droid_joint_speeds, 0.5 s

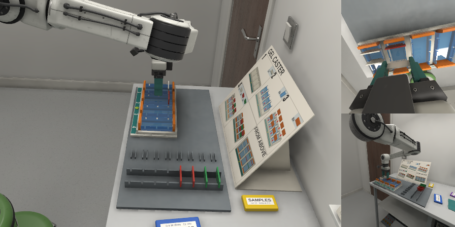R joints 15 81 -107 100 -103 75 -91, 672 259 91, 0 0 -100, -1 -100 0, 59. Torso joints 556. Base. Camera 686 -802 707, 3 82 -57, 100 0 5

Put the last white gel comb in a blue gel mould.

[-0.04, -0.07, -0.07, -0.07, -0.07, -0.05, -0.02, 0.48, 0.000, 0.000, 0.000, 0.000]
